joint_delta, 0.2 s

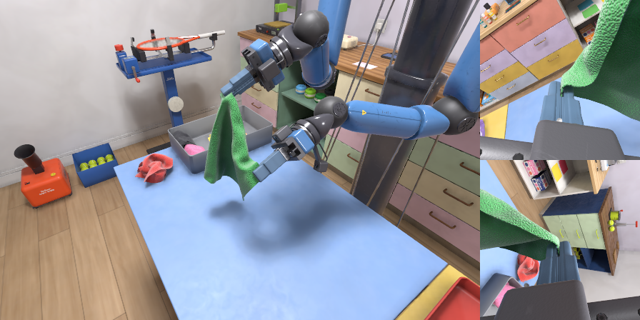R joints -32 9 124 -40 -84 -54, 567 -79 366, 84 -22 -49, 46 -18 87, 2. L joints -28 -3 106 -40 -44 0, 584 61 231, 93 1 -36, -23 -75 -62, 2. Torso joints 777. Base. Camera 850 402 607, -42 -66 -62, -83 56 -3

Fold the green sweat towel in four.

R525469536551521457498 L497494535540461408498 B500500500
